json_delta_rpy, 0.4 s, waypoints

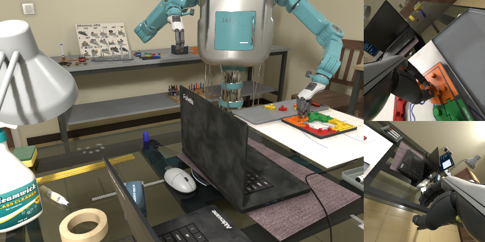R 439 -230 290, 0 0 -100, 97 26 0, 31, tips 15 24 124, 24 70 125, 6 70 125. L 495 299 37, 0 0 -100, -70 72 0, 2, tips 15 -34 125, 16 -57 126, 7 -43 70. Base. Camera 1711 6 469, -91 -16 -37, -17 99 -1

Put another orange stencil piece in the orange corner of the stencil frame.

{"right": {"thumb": {"thumb_x": 0.1, "thumb_y": -0.2, "thumb_z": 0.0}, "index": {"index_x": 0.0, "index_y": 0.1, "index_z": 0.0}, "middle": {"middle_x": 0.0, "middle_y": 0.1, "middle_z": 0.0}}, "left": {"position": {"x": -0.7, "y": 0.1, "z": -8.2}, "rotation": {"roll": 0.2, "pitch": 0.0, "yaw": -0.2}, "grip": 0.00, "thumb": {"thumb_x": -0.1, "thumb_y": -3.4, "thumb_z": -0.5}, "index": {"index_x": 0.0, "index_y": 3.2, "index_z": -1.0}, "middle": {"middle_x": -0.1, "middle_y": 0.2, "middle_z": 0.6}}, "base": {"forward": -0.1, "left": -0.1, "turn_left": 0.0}}
